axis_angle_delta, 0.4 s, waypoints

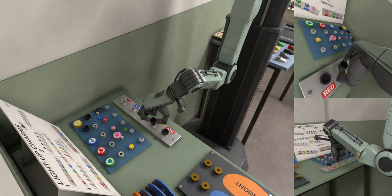R 525 -107 852, 1 0 -100, 41 -91 1, 12, tips 22 34 128, 23 78 131, 8 52 81, -13 50 71. Camera 1038 282 1535, -58 -48 -65, -65 76 1

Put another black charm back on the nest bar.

position: -0.1 0.2 -0.1; rotation: 0.69 0.70 0.20 0.6; gripper: 1.0; thumb: 0.0 0.1 -0.1; index: 0.0 -0.3 -0.1; middle: 0.0 0.0 0.0; ring: 0.0 0.0 0.0
